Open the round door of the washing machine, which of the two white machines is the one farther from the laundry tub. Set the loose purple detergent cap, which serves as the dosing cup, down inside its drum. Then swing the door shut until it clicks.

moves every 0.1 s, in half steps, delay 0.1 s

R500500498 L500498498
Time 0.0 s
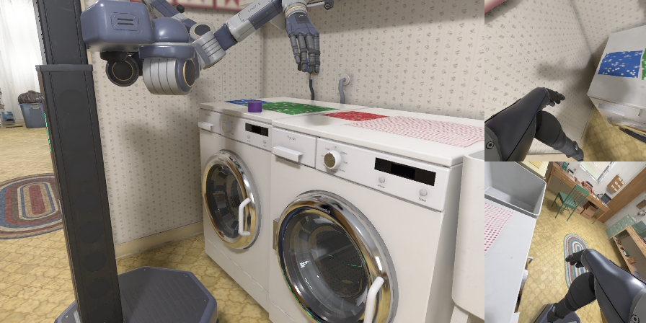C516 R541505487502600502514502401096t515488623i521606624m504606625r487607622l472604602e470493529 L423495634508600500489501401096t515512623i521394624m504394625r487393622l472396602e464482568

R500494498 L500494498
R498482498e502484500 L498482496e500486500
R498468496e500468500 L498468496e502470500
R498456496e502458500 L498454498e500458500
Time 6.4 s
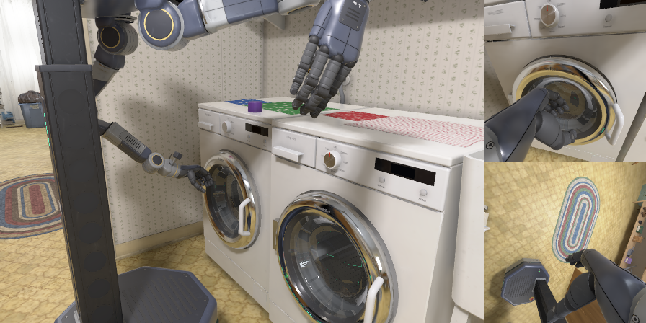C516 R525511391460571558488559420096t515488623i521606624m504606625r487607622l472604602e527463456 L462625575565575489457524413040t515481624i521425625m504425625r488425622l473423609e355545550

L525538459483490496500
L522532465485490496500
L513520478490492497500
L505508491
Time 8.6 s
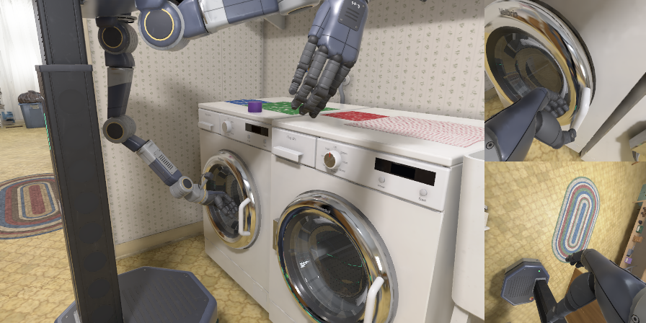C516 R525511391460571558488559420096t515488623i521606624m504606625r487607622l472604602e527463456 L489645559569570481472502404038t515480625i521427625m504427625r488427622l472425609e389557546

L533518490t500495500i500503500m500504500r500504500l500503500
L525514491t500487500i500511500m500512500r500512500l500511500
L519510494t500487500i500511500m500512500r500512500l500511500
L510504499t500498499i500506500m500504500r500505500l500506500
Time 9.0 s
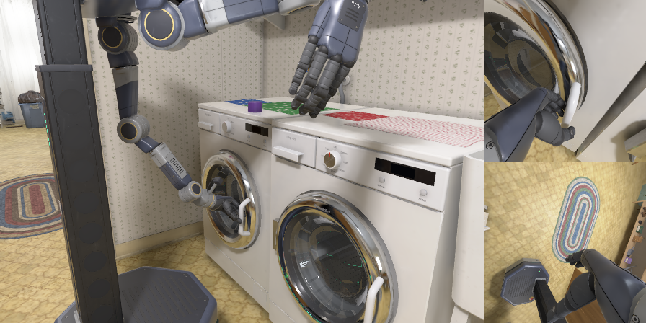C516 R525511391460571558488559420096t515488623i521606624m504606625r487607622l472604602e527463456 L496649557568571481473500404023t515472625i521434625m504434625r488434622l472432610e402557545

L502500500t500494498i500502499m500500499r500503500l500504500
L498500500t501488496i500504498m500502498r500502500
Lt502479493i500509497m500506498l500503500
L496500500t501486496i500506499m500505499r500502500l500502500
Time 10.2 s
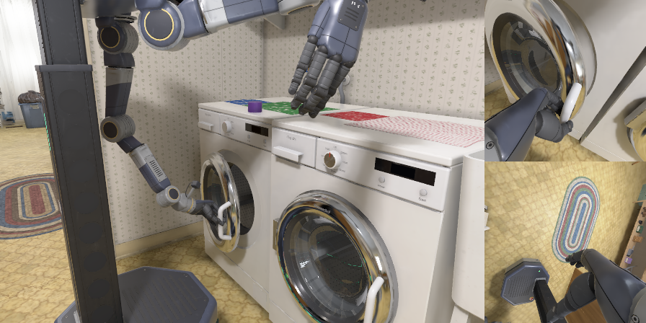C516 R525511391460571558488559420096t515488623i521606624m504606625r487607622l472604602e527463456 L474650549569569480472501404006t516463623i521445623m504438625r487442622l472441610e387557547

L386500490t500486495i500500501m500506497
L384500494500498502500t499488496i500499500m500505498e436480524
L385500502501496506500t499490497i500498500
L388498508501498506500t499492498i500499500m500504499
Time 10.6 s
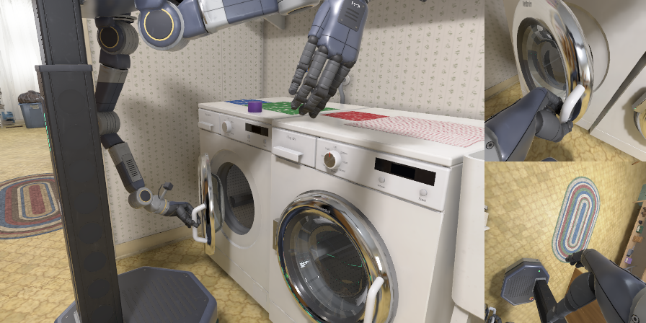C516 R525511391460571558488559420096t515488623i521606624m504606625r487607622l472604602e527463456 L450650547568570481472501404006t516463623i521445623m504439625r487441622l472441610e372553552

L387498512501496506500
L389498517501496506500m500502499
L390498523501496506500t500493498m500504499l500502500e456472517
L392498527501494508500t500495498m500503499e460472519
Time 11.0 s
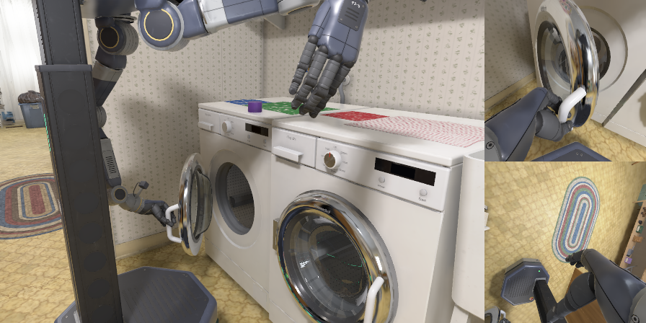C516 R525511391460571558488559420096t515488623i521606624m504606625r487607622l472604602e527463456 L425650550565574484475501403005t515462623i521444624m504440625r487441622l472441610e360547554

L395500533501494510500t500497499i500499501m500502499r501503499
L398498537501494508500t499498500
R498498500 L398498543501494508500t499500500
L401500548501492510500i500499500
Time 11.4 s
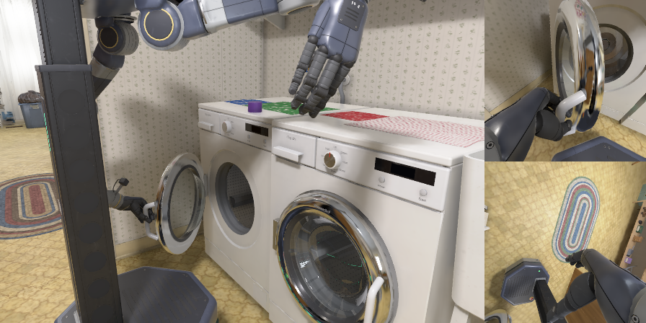C516 R525511391460571558488559420096t515488623i521606624m504606625r487607622l472604602e527463456 L403650558561578488480500402004t515461623i521443625m504440625r487439623l472443610e351541558

L404500554501492510500t500501500e478476521
L406498558501492510500t501501501m500501500r500504498e485480524
L409500561501490510500t501505501i500498501r500502498l500495500e488482520
L413500565501490508500m499502500r500503498
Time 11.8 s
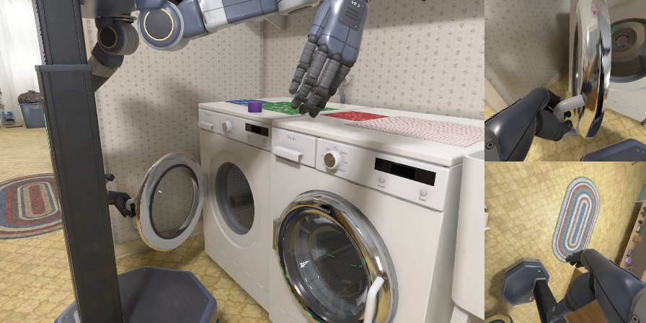C516 R525510392460571558488559420096t515488623i521606624m504606625r487607622l472604602e527463456 L382649571556582492485501401006t515462624i521442625m505439626r487439623l472443610e347536562

L421500566501490508500
L430500567499488508500m499504498r501502499
L439502562499490506500m500505498r501503499
L448500557500492504500m500506497
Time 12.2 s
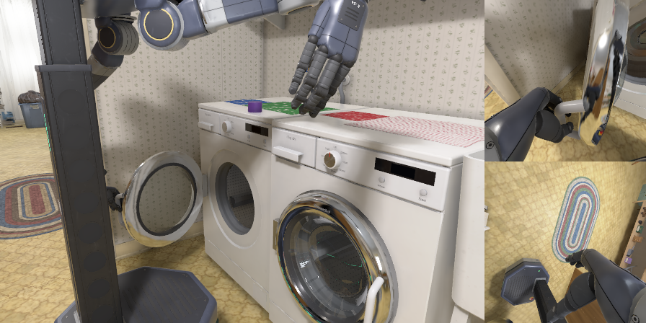C516 R525511392460571558488559420096t515488623i521606624m504606625r487607622l472604602e527463456 L366649586552585496493500400011t515466624i521441625m503438627r488441621l472438610e346534566

L459500547500492504500t499499500m501506498r500500501
L467500540500492504500t499504500i500495500m501501498r500494501l501495500
L474502533500494502500t499514500i500487500m501491498r500491500l500491500
L479502527500496502500t499516500i500487500m500490498r500486500l500491500
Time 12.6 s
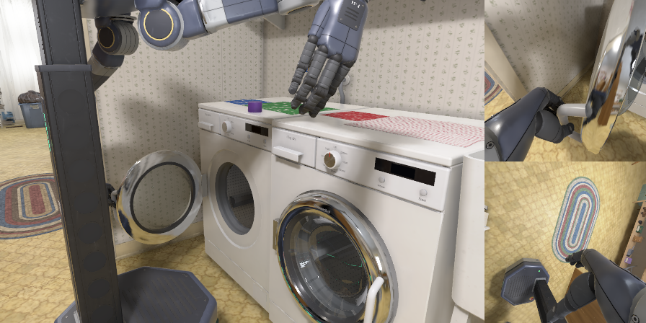C516 R525510392460571558488559420096t515488623i521606624m504606625r487607622l472604602e527463456 L358649596551586499498500400016t515469624i521438625m504439625r488438622l472436610e347534568

L490500513t500511500m500489500r500490500l500491500
Lt500502500
Lm500498501
Lt500498500
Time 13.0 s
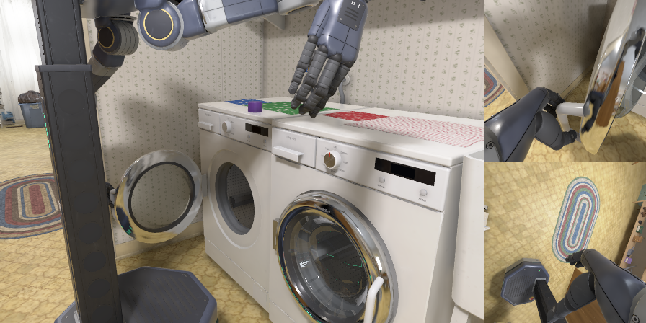C516 R525510392460571558488559420096t515488623i521606624m504606625r487607622l472604602e527463456 L356649599550587500499500400039t515481624i521427625m504427625r488427621l472425610e348534568

L496498500502498500500t500501500i500498500m500498501r500497500l500497500
L474482501506492497500m500498500
L450464504510484497500e477480491
L444456507514478496500
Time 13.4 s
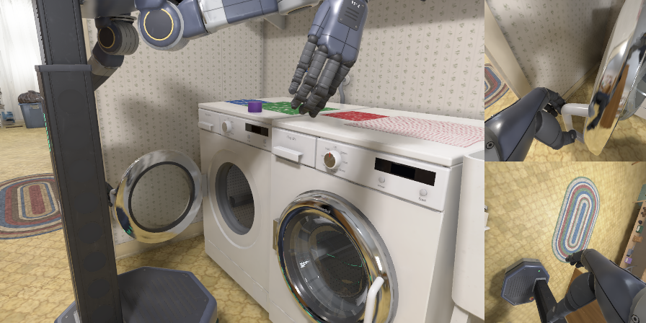C516 R525510392460571558488559420096t515488623i521606624m504606625r487607622l472604602e527463456 L352647599551586505504503400041t515481625i521425626m504425625r488424621l472422610e346534567

L453458508518472496500t500503500i500496500m500496500r500497500l500497500
L461460511522470495500t500512500i500488500m500488500r500488500l500488499
L469460512522470497500t500520500i500481500m500482501r500481500l500482497
L479460513520468498500i500484500m500483500r500484500l500485496
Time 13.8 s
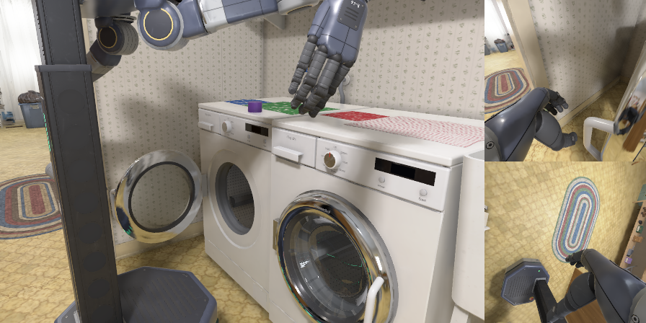C516 R525510391460571558488559420096t515488623i521606624m504606625r487607622l472604602e527463456 L342637603550582527525517405057t514489625i521417626m504417625r488416622l472414609e340529562

L485458512522468499500t501510500r500491500
L493456513522470499500
L500452516520470502500i500499500e480482470
L510448517520470502500e484482470
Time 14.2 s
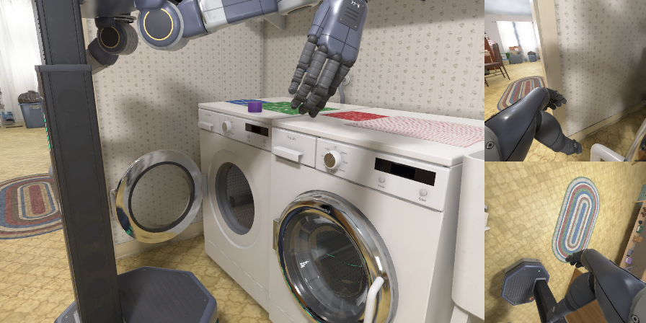C516 R525511391460571558488559420096t515488623i521606624m504606625r487607622l472604602e527463456 L339627606540576551547531417084t515503625i521404626m504404625r488404622l472403606e335525555

L520444516523470503500e487486463
L530438518523470505500e491490459
L543430521521470506500e495492458
L557424521519474508500e501498462
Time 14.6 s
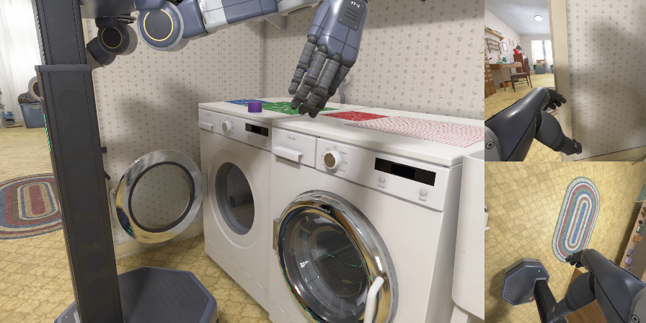C516 R525511391460571558488559420096t515488623i521606624m504606625r487607622l472604602e527464456 L344613611523567571563545437084t515503625i521404626m504403625r488404622l472402606e332521547

L569422520519480508500e506506467
L575424517515484508500e509512477
L579426517511488509500e510516485
L582430514509494507500e511518493
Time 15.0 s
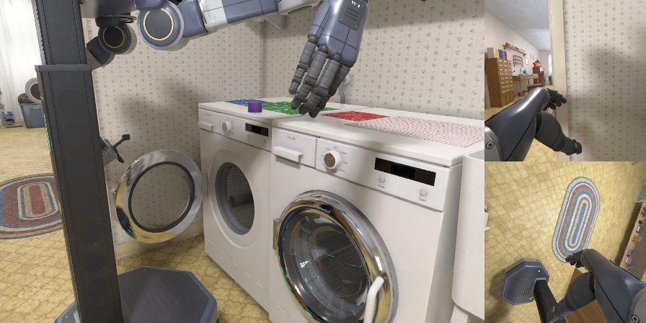C516 R525511391460571558488559420096t515488623i521606624m504606625r487607622l472604602e527463456 L358595615507559580568556453084t515503625i521404626m504403625r488404622l472402606e333521539

L584432512509498507500e514520498
L586434510507500507500e515522504
L588436508503504506500e517524508
L589438505501506506500e518526512
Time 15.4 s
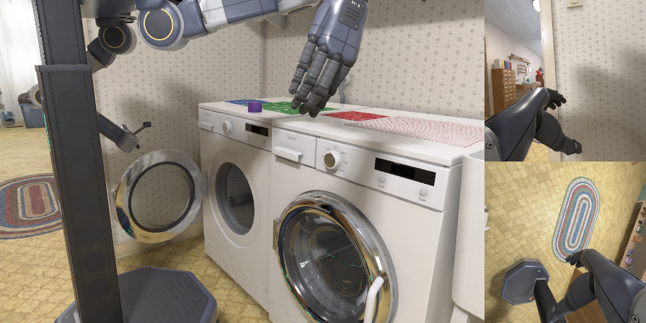C516 R525511391460571558488559420096t515488623i521606624m504606625r487607622l472604602e527463456 L377580618502556583566562457084t515503625i521404626m504403625r488404622l472402606e335526539

L589440505501508506500e522530515
L589440503500510504500e526532517
L589440501498510504500e530534518
L591444499497512504500e535536520
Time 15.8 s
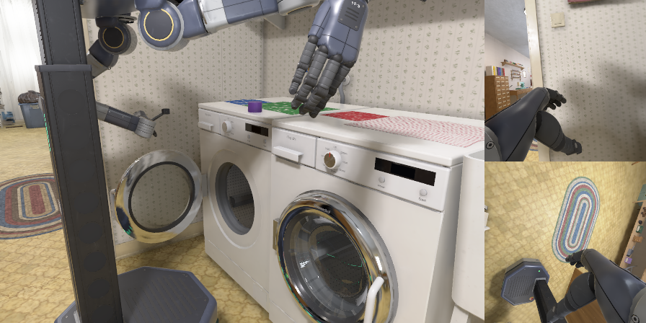C516 R525511391460571558488559420096t515488623i521606624m504606625r487607622l472604602e527464456 L398566619504556583561564453084t515503625i521404626m504403625r488404622l472402606e340532541

L591444499497514504500e541538519
L590444497495516505500e546540517
L590446495493516505500e554542516
L590448493493516505500
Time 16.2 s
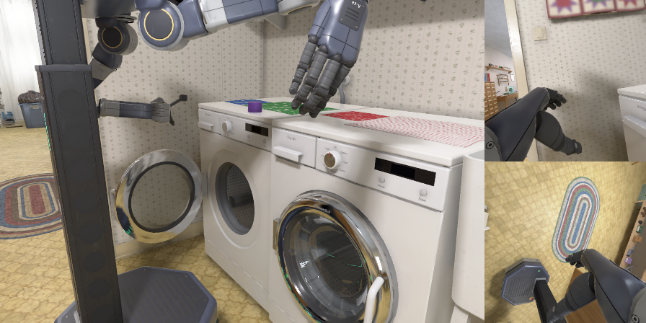C516 R525511391460571558488559420096t515488623i521606624m504606625r487607622l472604602e527463456 L419554618510560579553564444084t515503625i521404626m504403625r488404622l472402606e349541545

L592448491493518505500
L591448489491520505500
L593450489491520505500
L593452487489522505500
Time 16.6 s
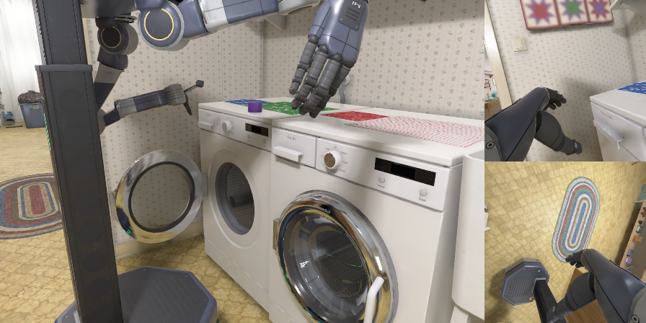C516 R525511391460571558488559420096t515488623i521606624m504606625r487607622l472604602e527463456 L440543615518566573542562433084t515503625i521404626m504403625r488404622l472402606e366551547

L593452483487522506500
L592454481487524506500
L592456477485524506500
L591458473483524506500
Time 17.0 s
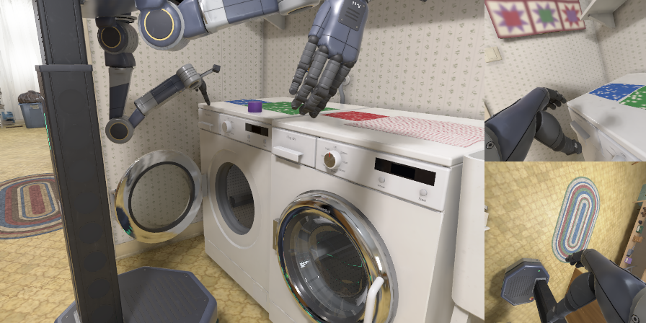C516 R525511391460571558488559420096t515488623i521606624m504606625r487607622l472604602e527463456 L462533611526574562526556421084t515503625i521404626m504403625r488404622l472402606e390557544

L591460469481526506500
L588464465479526507500
L586468459477526507500e612466478
L579474450475524507500e600460478
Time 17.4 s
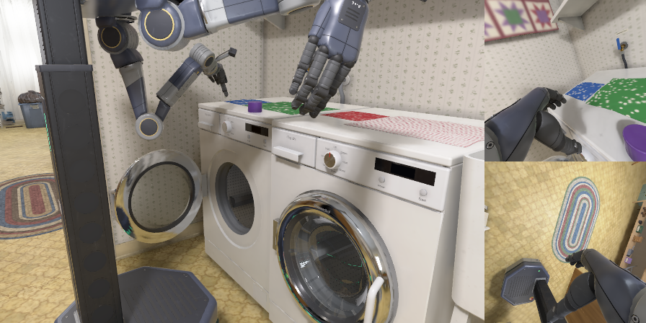C516 R525511391460571558488559420096t515488623i521606624m504606625r487607622l472604602e527463456 L483525603531585543507543410084t515503625i521404626m504403625r488404622l472402606e417554541

L568482443473522507500
L552490443472520505500
L534498450476516503500
L515500470486508502500
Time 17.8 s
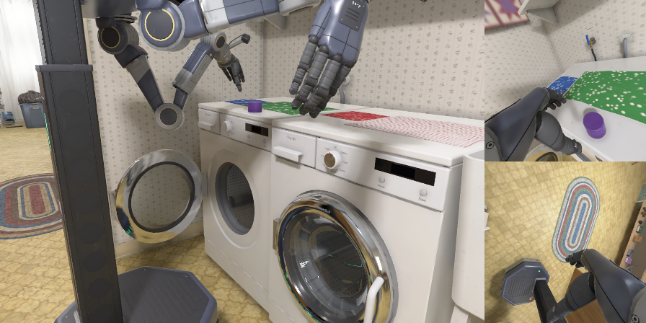C516 R525511391460571558488559420096t515488623i521606624m504606625r487607622l472604602e527463456 L497522589532593520490524403084t515503625i521404626m504403625r488404622l472402606e436546537

L501500492
L498500500
hold
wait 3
L494500503
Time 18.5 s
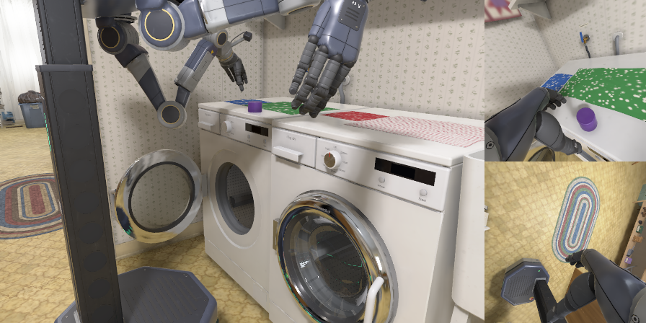C516 R525511391460571558488559420096t515488623i521606624m504606625r487607622l472604602e527463456 L498522587532594516488520403084t515503625i521404626m504403625r488404622l472402606e438544536

hold
hold
hold
L513510508500504500500m500501500r500501500l500502501
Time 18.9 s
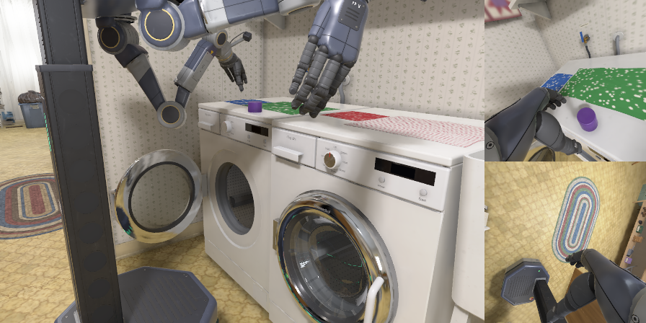C516 R525511391460571558488559420096t515488623i521606624m504606625r487607622l472604602e527463456 L498522587532594516488520403084t515503625i521404626m504403625r488404622l472402606e438544536

L528524519498508500500t500495500i500502500m500502500
L533538522498508500500t499500500i500499500m500501500
L533546520500506500500t500495500i500503500m500502500r500501500
L528546517500504500500t500501499i500501499m500501500
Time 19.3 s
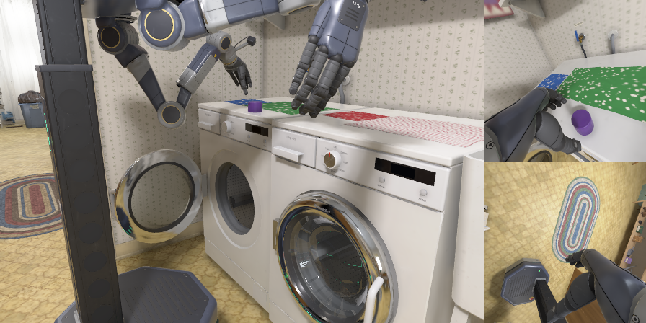C516 R525511391460571558488559420096t515488623i521606624m504606625r487607622l472604602e527463456 L504527590532594513484519403080t515500625i521405626m504405625r488404622l472404607e437545537

L524542511t500497500i500502500m500501500
L517538508500502498500t500502500i500499500
L511534507t500496500i500505500m500504500r500504500l500501500
L507528505t500490500i500512500m500512500r500511500l500508502
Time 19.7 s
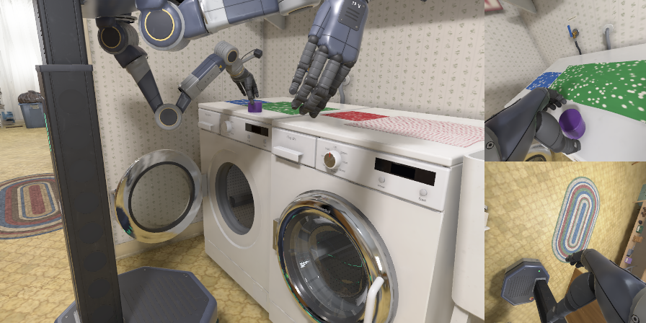C516 R525511391460571558488559420096t515488623i521606624m504606625r487607622l472604602e527463456 L510537593532594512481519404078t515499625i521406625m504406625r488405622l472404607e434547538

L506520503i500512500m500512500r500511500l500511502
L502510502t500490500i500512500m500512500r500511500l500510502
Lt500491500i500505500m500505500l500507501
Lt500502500i500505500m500501500r500505500l500506500
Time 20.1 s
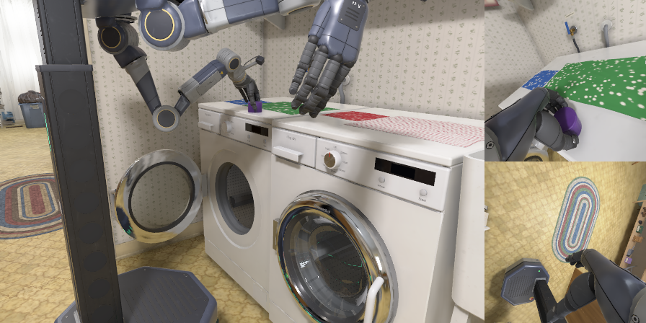C516 R525511391460571558488559420096t515488623i521606624m504606625r487607622l472604602e527463456 L511542593532594512481519404055t515489625i521419626m504418625r488417622l472415609e432548539

Lt500498500i500502500m500501500r500505500l500506500
Lt500492499i500504499m500503499
Lt500484498i500506499m500504499
L498496500t500486498
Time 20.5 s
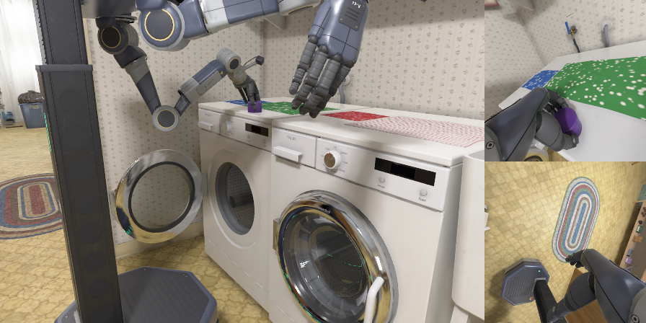C516 R525511391460571558488559420096t515488623i521606624m504606625r487607622l472604602e527463456 L511542593532594512481519404054t515489625i521421625m504420625r488424622l472422609e432548539

L496482500t501485498i500509499m500506499r500503500l500502500
L490466499m500507499l500503500
L476452499504496500500
L459444497508492499500
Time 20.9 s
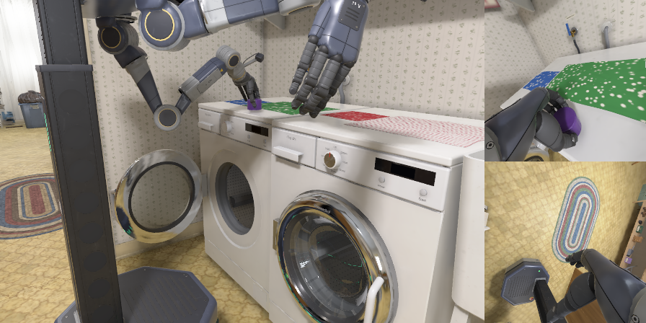C516 R525511391460571558488559420096t515488623i521606624m504606625r487607622l472604602e527463456 L511538593532594512481519404052t515487624i521421625m504420625r488426622l472425609e434547539

L433452494514490496500
L411466495518488496500
L399488500520486498500
L396510505520484498500
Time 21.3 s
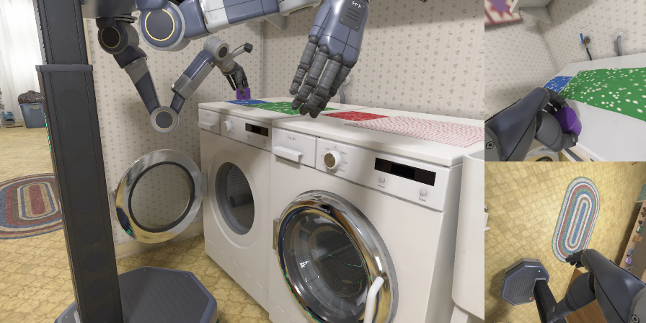C516 R525511391460571558488559420096t515488623i521606624m504606625r487607622l472604602e527463456 L497528593533591524489529405051t515487624i521421625m504420625r488427622l472426609e429549538

L397530511518484498500
L403544516516488498500
L416554522514490498500
L428562525510492499500
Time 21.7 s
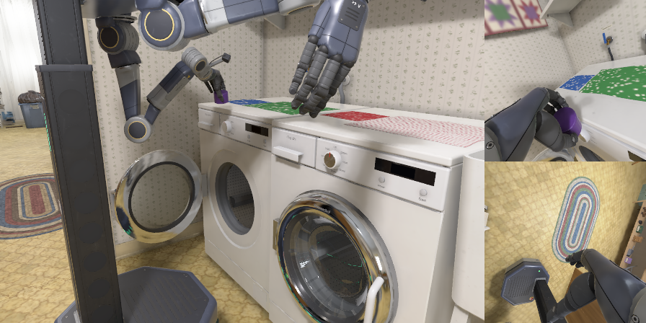C516 R525511391460571558488559420096t515488623i521606624m504606625r487607622l472604602e527463456 L475533595532586540500542409051t515487624i521421625m504420625r488427622l472426609e404557542

L443562527506494499500
L455560528504494500500
L467554526
L477546523
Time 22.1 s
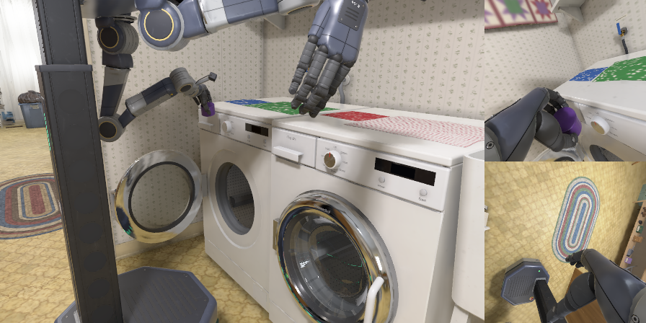C516 R525511391460571558488559420096t515488623i521606624m504606625r487607622l472604602e527463456 L462547601530583547505547412051t515487624i521421625m504420625r488427622l472426609e379555547

L486526514
hold
hold
hold
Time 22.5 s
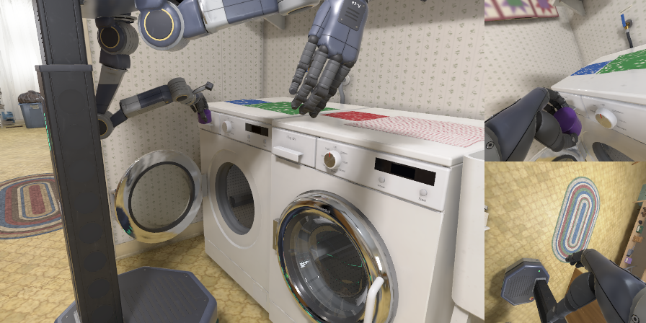C516 R525511391460571558488559420096t515488623i521606624m504606625r487607622l472604602e527463456 L459553605530583547505548412051t515487624i521421625m504420625r488427622l472426609e372553548

hold
L498500500502500500500
R496502500 L498504500
R496508500e500510500 L498510500e500508504
R498514500e500518500 L498514500e502518504
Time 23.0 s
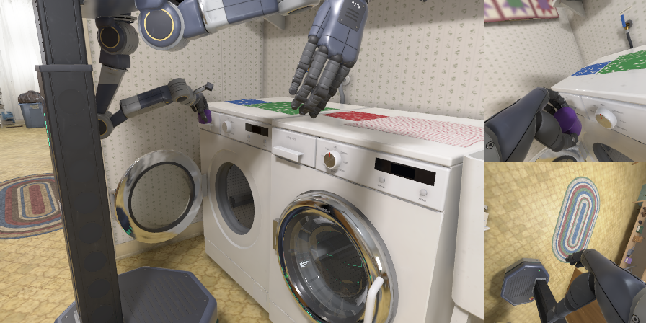C516 R525511391460571558488559420096t515488623i521606624m504606625r487607622l472604602e527464456 L459553604530583548505548413051t515487624i521421625m504420625r488427622l472426609e372553548

R498520502e500522500 L498520500e502526500
R498526500e500528500 L496526502e502530498
R496532500e500534500 L496534500e502536500
R496536500e500540500 L498540500e502540500
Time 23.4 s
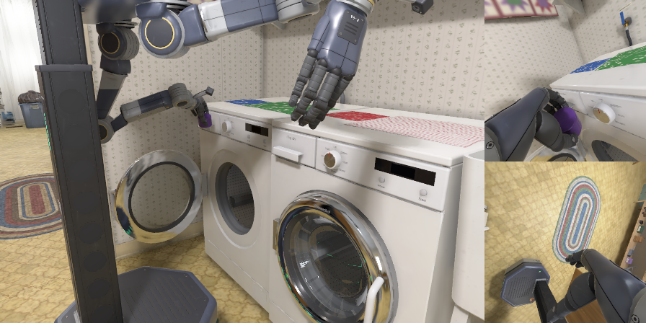C516 R525516391460571558488559420096t515488623i521606624m504606625r487607622l472604602e527469456 L459558605530583548505548413051t515487624i521421625m504420625r488427622l472426609e372558548

R498542500e500544500 L498544500e500540500
R498548500e502546500 L498550500e496540500
R498550500e502546500 L498550500e496540500
R496544502e500544500 L498544500e500540500
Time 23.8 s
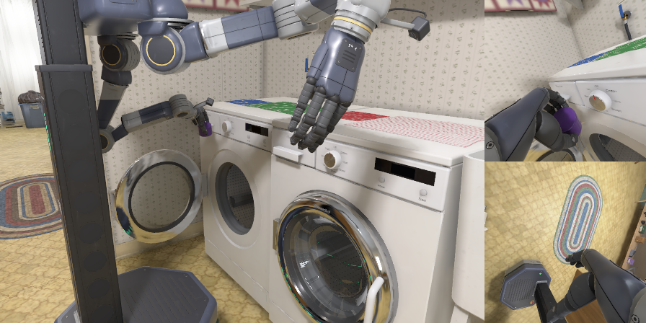C516 R525526391460571558488559420096t515488623i521606624m504606625r487607622l472604602e527478456 L459568605530583548505548413051t515487624i521421625m504420625r488427622l472426609e372567549

R496538502e500540500 L498540500e502540500
R498536500e500540500 L498538500e502540500
R498538500e500540498 L498538500e500540500
R498536500e500538498 L498538500e502540500
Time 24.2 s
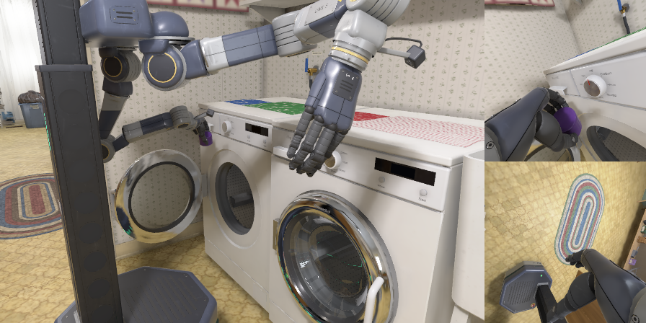C516 R525536391460571558488559420096t515488623i521606624m504606625r487607622l472604602e527488456 L459578605530583548505548413051t515487624i521421625m504420625r488427622l472426609e371576549

R498536500e500540500 L496538500e500540500
R496538500e500542500 L496540500e500540500
R496538500e500540500 L498540500e502542500
R498540500e500540500 L498542500e502542500
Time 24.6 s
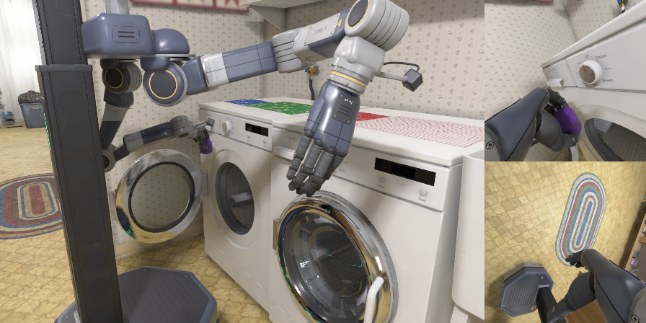C516 R525544391460571558488559420096t515488623i521606624m504606625r487607622l472604602e527497456 L459587605530583548505548413051t515487624i521421625m504420625r488427622l472426609e371585549

R498540500e500542500 L498540500e502542500
R498540500e500542500 L498542500e502542500
R498538500e500542500 L498540500e502542500
R498540500e500542500 L498542500e500542500
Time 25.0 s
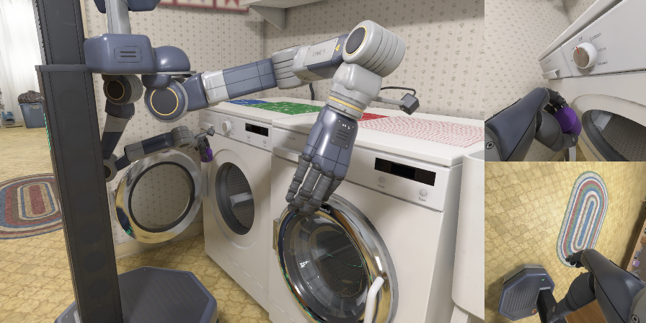C516 R525554391460571558488559420096t515488623i521606624m504606625r487607622l472604602e527506456 L459596604530583548505548413051t515487624i521421625m504420625r488427622l472426609e371594549

R496540500e500542500 L498540500i498509499r500501499e502542500
R496542500e500542500 L498542500e502542500
R498540502e500542500 L498540500e502542500
R498540502e500542500 L498542500e500542500
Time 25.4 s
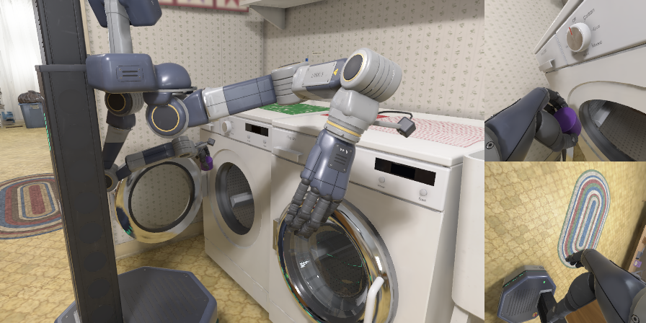C516 R525563391460571558488559420096t515488623i521606624m504606625r487607622l472604602e527515456 L459606604530583548505548413051t515487624i520421625m504420625r488427621l472426609e371604549

R498538500e500542500 L498540500e502542500
R498540500e500542498 L498542500e502542500
R498538500e500542498 L498540500e502542500
R498540500e500542500 L498540500e502542500
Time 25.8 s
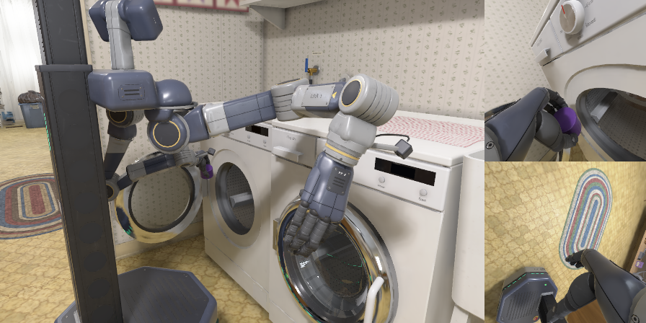C516 R525573391460571558488559420096t515488623i521606624m504606625r487607622l472604602e527525456 L459615604530583548505548413051t515487624i520422625m504420625r488427621l472426609e371613549

R498540500e500542500 L498542500e502542500
R498540500e500542500 L500542500e502542500
R498540500e500542500 L500540502e502540500
R498540500e500540500 L498540502e500540500
